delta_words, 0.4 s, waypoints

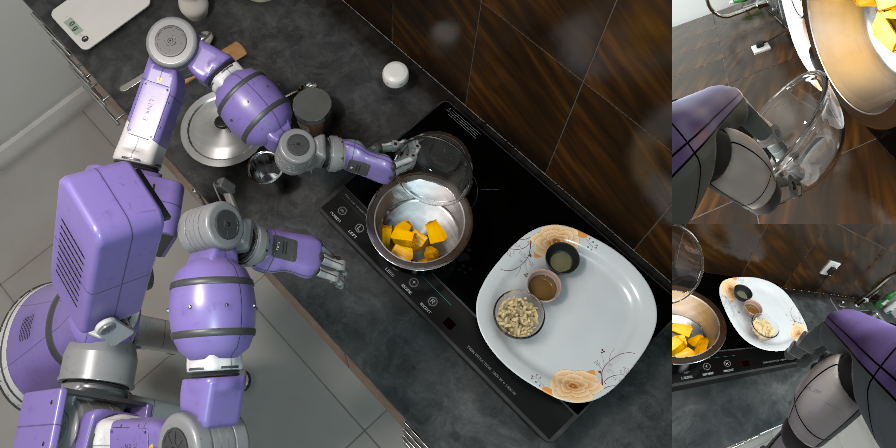R -141 1122 388, 0 100 0, 100 0 -6, 96, tips 15 -12 123, 21 106 124, 4 106 125, -13 107 122. L 34 1258 670, 70 32 64, -66 -4 75, 0, tips 17 -38 124, 24 -50 125, 6 -52 125, -12 -59 121. Camera 1534, -7 92 38, 100 8 0

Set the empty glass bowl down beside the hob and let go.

R right 0 L left 10 away 18 tipnear 22 ccw 5 tipleft 4 open 1t504468484i495517492m499509495r501508497
